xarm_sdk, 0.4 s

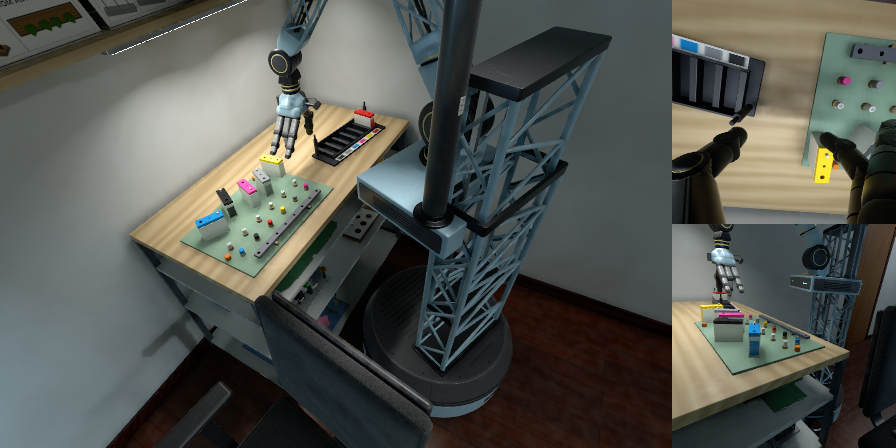R 590 154 953, 0 0 -100, -41 91 0, 98, tips 0 -62 176, 30 123 159, 0 59 178, -30 123 159. Base. Camera -406 684 1606, 60 -38 -70, -61 -79 -9
arm.set_servo_cartesian([589.6, 153.9, 952.6, 179.9, -0.1, -155.9])
arm.set_gripper_position(547)
arm.move_thumb(0.0, -62.0, 176.2)
arm.move_index(30.3, 122.8, 158.7)
arm.move_middle(0.0, 59.3, 178.2)
arm.move_ring(-30.3, 122.8, 158.7)
base.move(0.0, 0.0, 0.0)

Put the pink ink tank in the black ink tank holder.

arm.set_servo_cartesian([575.0, 254.7, 952.4, 179.8, 0.2, -129.1])
arm.set_gripper_position(546)
arm.move_thumb(0.0, -62.1, 176.2)
arm.move_index(30.3, 126.1, 155.5)
arm.move_middle(0.0, 59.7, 178.2)
arm.move_ring(-30.3, 126.1, 155.5)
